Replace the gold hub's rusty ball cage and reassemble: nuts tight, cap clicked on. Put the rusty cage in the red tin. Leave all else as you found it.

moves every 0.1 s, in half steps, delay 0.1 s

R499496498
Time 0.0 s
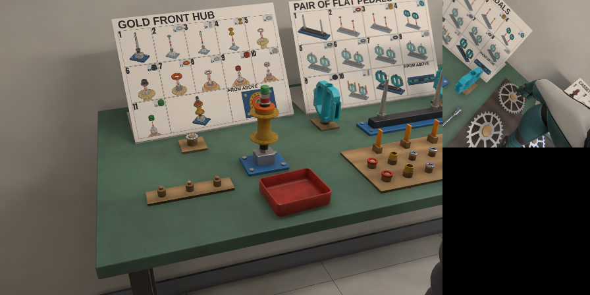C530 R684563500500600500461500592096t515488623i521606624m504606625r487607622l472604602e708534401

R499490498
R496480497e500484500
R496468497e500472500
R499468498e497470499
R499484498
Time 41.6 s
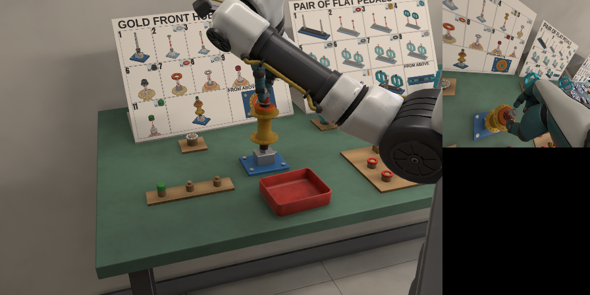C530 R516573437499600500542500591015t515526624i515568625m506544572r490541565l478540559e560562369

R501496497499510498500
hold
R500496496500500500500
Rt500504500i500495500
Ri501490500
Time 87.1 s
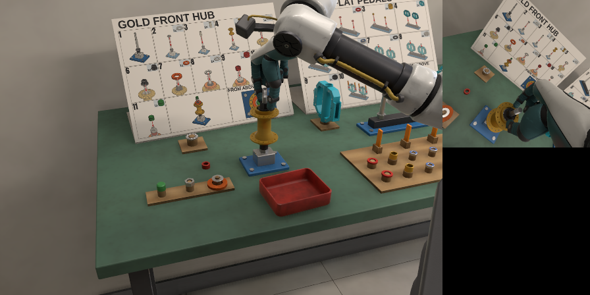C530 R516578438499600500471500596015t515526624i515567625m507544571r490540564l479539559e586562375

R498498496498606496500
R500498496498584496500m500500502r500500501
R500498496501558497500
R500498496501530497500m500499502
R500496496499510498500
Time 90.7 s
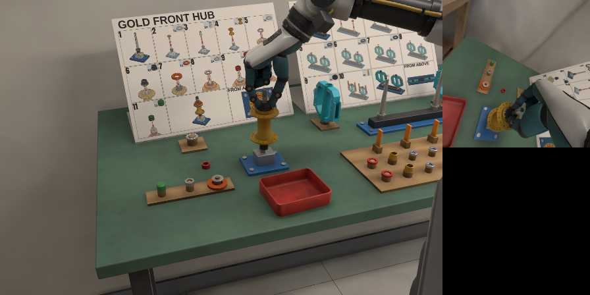C530 R516578437500600500400500497004t515533624i516560625m506544563r490541557l478541552e606538396

R499496498500406500500t502513496i502486495r500501499
R499496498500404500500t502508498i501491498m500500499
R498496496500416500500t502506498i501493498
R500496496500440500500t501508498i501491497
R500496496501468497500t500511496i501489496
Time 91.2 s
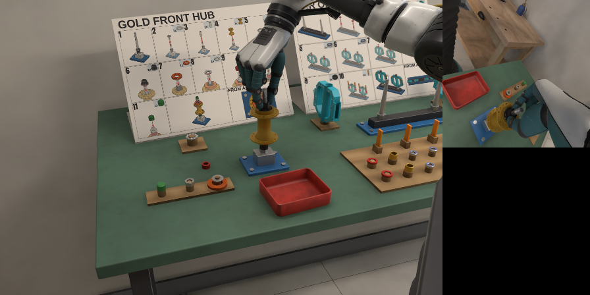C530 R516578437499600500429499430005t516533624i516560625m506545563r490543556l478542551e579540397

R503496496501490497500t500514496i502489496
Rt500515495i502487495
Rt500516495
Rt501509498i501492498
R501496497502502499500t500502500i500498500
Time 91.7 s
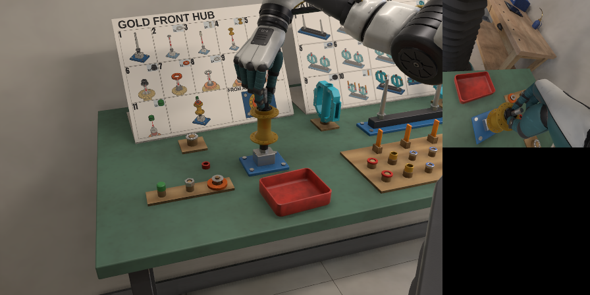C530 R516578437500600499445499417005t515532624i516559625m506545562r490543556l478542551e573539397

R502498499502518499500t500498500i500501500
R502498499502558499500t500496500i500503500
R504498498501590502500t500494500i500506500m500500501r500500501l500500501
R505496497501596502500i499507500m500499505r500498504l501498503
R503496496501592502500i499506500m500497506r500499504l501498505
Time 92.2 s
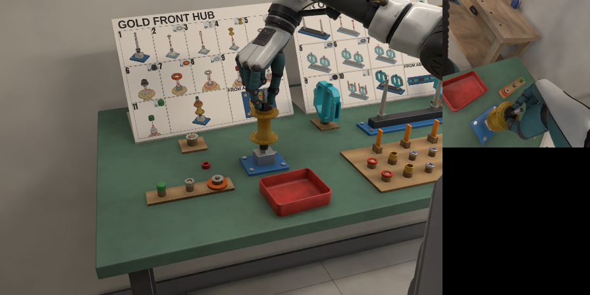C530 R516578437501600500418501443011t515528624i516563625m506545562r490543556l478542551e588541397

R498496496499588503500m500500506r500498506l500499503
R497496495499586503500i500501500m500500503l500500502
R497496495501584502500i500499500m500500502r500500504l500500502
R498496496501586502500m500500502r500500502
R497498499501588502500m500500502r500500502l500500502
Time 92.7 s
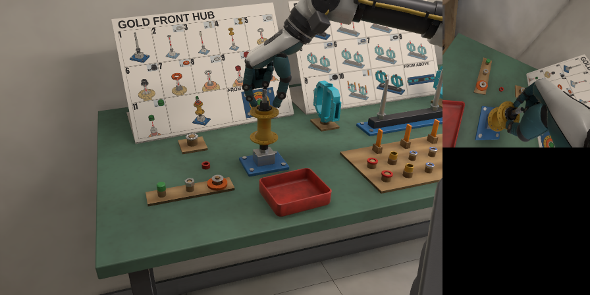C530 R516578437500600500402500521016t515525624i515569625m507543569r490540563l478540556e609539394

R499498498500592500500m500500502r500500502l500500502
R498498496502600499500m500500502r500500502
R496498497501608497500m500500502
R496498497499610498500m500500502
R498498496499612498500m500500502l501499501
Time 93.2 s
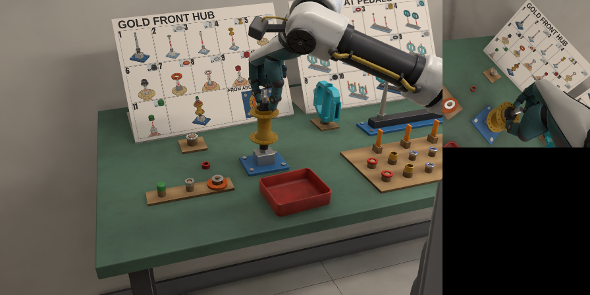C530 R516578437499600500455499589016t515525624i515568625m507543572r490541566l478540559e592560378

R500500496500614496500
R499498494500602496500
R497498495499580498500
R498498496499554498500m499501501
R498498496499526498500
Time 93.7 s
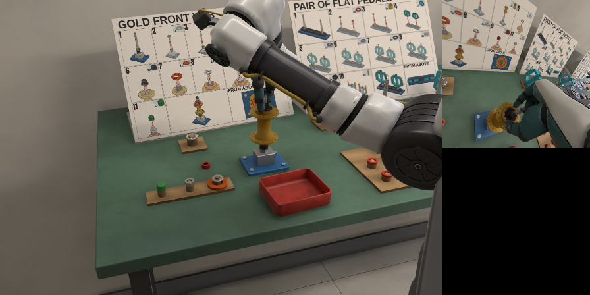C530 R516578437499600501546500589015t515525624i515568625m507543574r490540566l479539560e561563367

hold
R500498496
hold
Rt500505500i500495500
hold
Rt499505500i500494500
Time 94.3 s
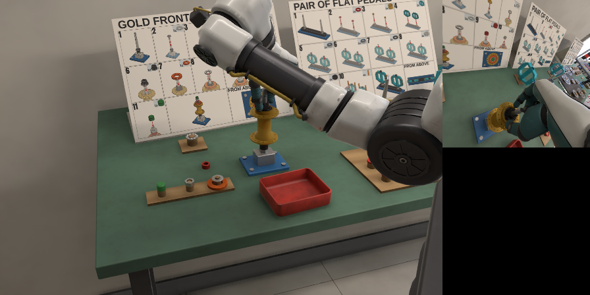C530 R516578437500600500556500583016t515525624i515568625m506544574r490540566l479539560e558562367

Rt500505500i501494500
Rt500504500
Rt500501499i500498499
R499498498500494500500t501505498i501493498m500500499r500500499l500500499
R499498498500486500500t501510497i501489496m501500497r500500497l500500497
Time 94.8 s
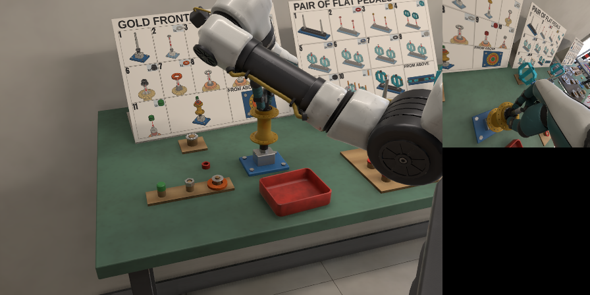C530 R516578437500600500555500583006t515532625i516562626m506544574r490540566l479539560e558562367

R499496498500470500500t501513496i502486495l501500497
R499496498500444500500t501511497i502488496m500500497r500500497
R501496497500420500500i502489496m500500497r500500497l501501497
R501496497500402500500t501510497m500500497
R499496498500392500500t501508497i501491497m500500497r500500497l500500498
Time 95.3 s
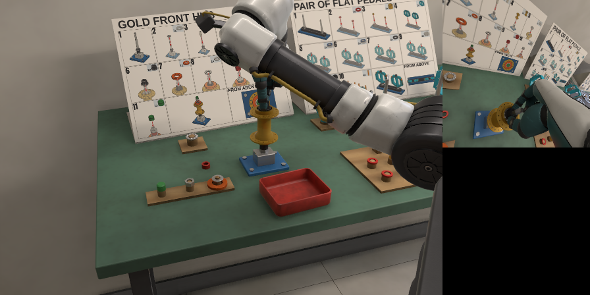C530 R516578437500600500527500596004t515533624i516560625m506544571r490540563l479539557e569565368

R499496498501392502500t501510497i502489497m500500497r500500497l500500498
R499496498501394502500t501513496i502487496m500500497l500500498
R500496496500394500500t501515495i502486495m500500497r499501497l500501498
R498496496498398501500t501516495i502485494m500500497
R499496498496408502500t501515495i503484494m500500497l500501499
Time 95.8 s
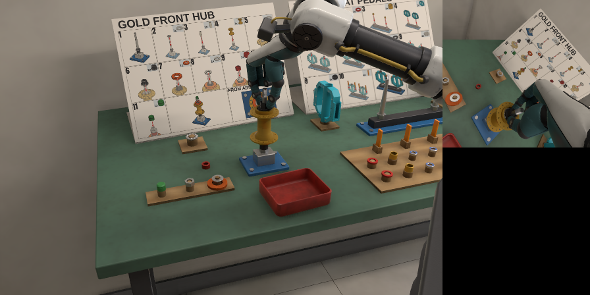C530 R516578437501600501427500569004t515533624i516560625m507544566r490540558l479540553e602552385

R499496498498414501500m500501498r500501499l500501499
R499496498498416501500
R499496498498418501500
R499496498498418501500r500501499
R499496498500412500500
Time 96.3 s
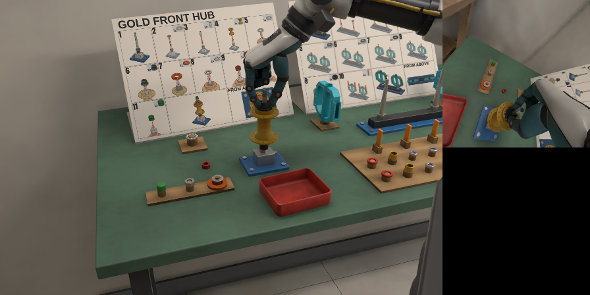C530 R516578437501600500400501502004t514534623i516560625m507545563r490542557l478541551e605538396

R499496498500404500500
R499496498500406500500t502510497i501488496r500501499l500501500
R500496496500420500500t502512496i502487495
R500496496500446500500t502514496i502485495
R501496497500474500500t501515495
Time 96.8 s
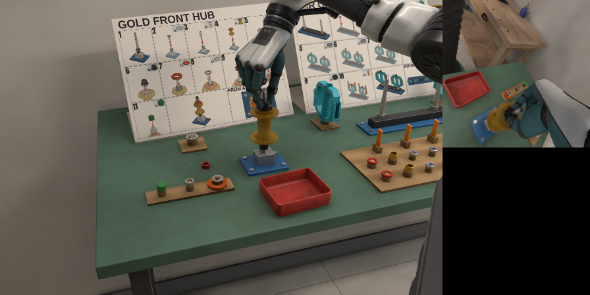C530 R516578437499600500436499423005t516533624i516560625m507545563r490543556l478542551e578540397

Rt501516495
hold
Rt500510497i502490496
Rt500506499i501494498
hold
Rr500500501l500499500
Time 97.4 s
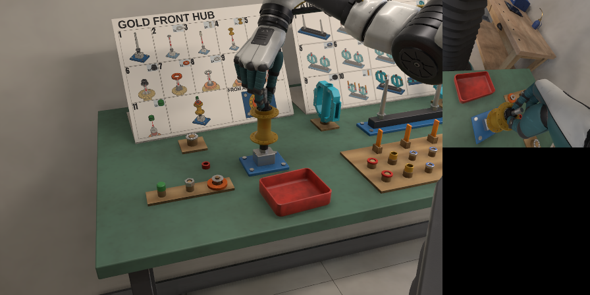C530 R516578437499600499445499417006t516532624i516560625m507545563r490543556l478542551e573539397

R504496498
hold
R501496497
hold
Rt500505498i501494498
R501496497502502499500t500502499i500498499
R501496497502508499500t500499500i500501500
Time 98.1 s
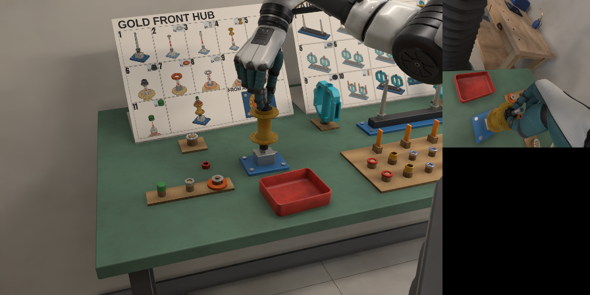C530 R516578437499600500445499417006t516533624i516561625m507545563r490543556l478541551e574539397

R502496499500544500500t500497500i500503500
R504496498500582500500t500495500i500505500
R505496497500598500500t500494500i500506500m500500503r500498503l501498502
R504496495501594502500t500496500i500505500m500499507r500499503l501498505
R500496496501590502500i500502500m500500506r500497504l501498505
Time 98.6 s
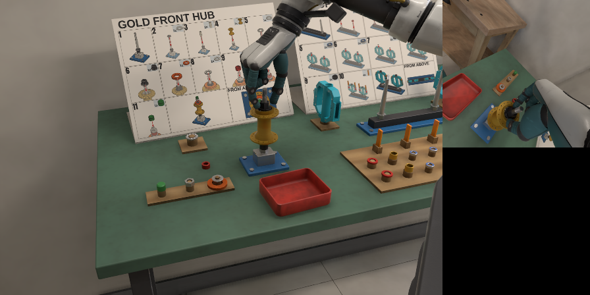C530 R516578438501600500408501461014t515527624i516567625m507545565r490542558l478540552e593540397

R497496495499588503500m500500506r500499505
R497496495499582503500m500499504r500499505
R497498495501584502500m499499504r500500504l500500502
R496498497501586502500
R499498498500590500500r500500502
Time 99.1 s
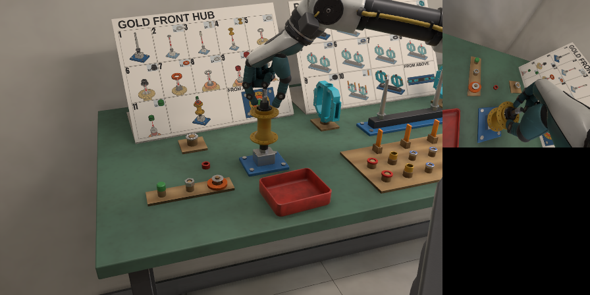C530 R516577437500600500405500532015t515526624i516569625m507544573r490540564l479539557e610540393

R499498498500598500500i499499500m500500501l501500502
R499498498502604499500
R498498496501608497500l500500501
R497498495498612496500
R497500495498614496500
